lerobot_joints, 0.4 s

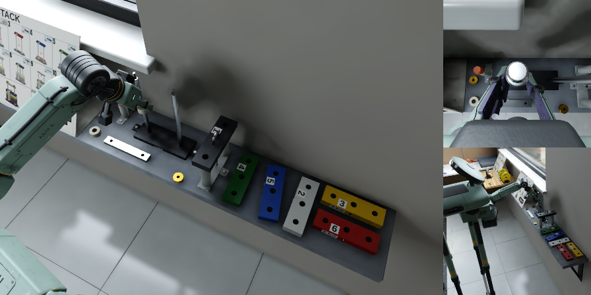R joints -77 87 68 106 -83 -83 -19, 767 195 140, 51 -7 -86, -15 -99 0, 31. Torso joints 598. Base. Camera 262 -176 806, 54 15 -83, 30 -95 2
{"j1.pos": -77.5, "j2.pos": 87.3, "j3.pos": 67.7, "j4.pos": 106.5, "j5.pos": -83.3, "j6.pos": -83.3, "j7.pos": -19.3, "grip.pos": 26, "t1.pos": 598.1, "forward.pos": 0.0, "left.pos": 0.0, "turn_left.pos": 0.0}

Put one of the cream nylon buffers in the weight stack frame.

{"j1.pos": -79.7, "j2.pos": 81.7, "j3.pos": 74.6, "j4.pos": 109.6, "j5.pos": -76.8, "j6.pos": -78.2, "j7.pos": -19.4, "grip.pos": 18, "t1.pos": 595.0, "forward.pos": 0.0, "left.pos": 0.2, "turn_left.pos": 0.0}
